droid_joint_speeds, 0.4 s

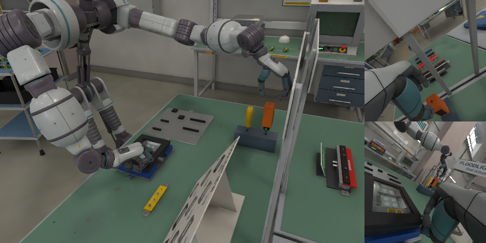R joints -58 134 7 86 65 56 23, 666 -377 866, 28 44 -86, 46 72 52, 0, tips 24 47 133, 28 67 135, 9 55 80. L joints 93 8 -59 43 38 -68 38, 1026 52 1073, 1 0 -100, -99 -10 -1, 52, tips 21 -22 153, 33 -94 155, 9 -94 154. Torso joints 524. Base. Camera 1210 -995 1550, -44 73 -51, 87 50 -3

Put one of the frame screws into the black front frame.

[-0.01, 0.00, 0.01, -0.01, 0.00, 0.00, 0.00, 1.00, 0.000, 0.000, 0.000, 0.000, 0.000, 0.000, 0.000, 0.000, 0.000, 0.00, 0.00, 0.00, 0.00, 0.00, 0.00, 0.00, 0.56, 0.000, 0.000, 0.000, 0.000, 0.000, 0.000, 0.000, 0.000, 0.000, 0.000, 0.000, 0.000, 0.000]
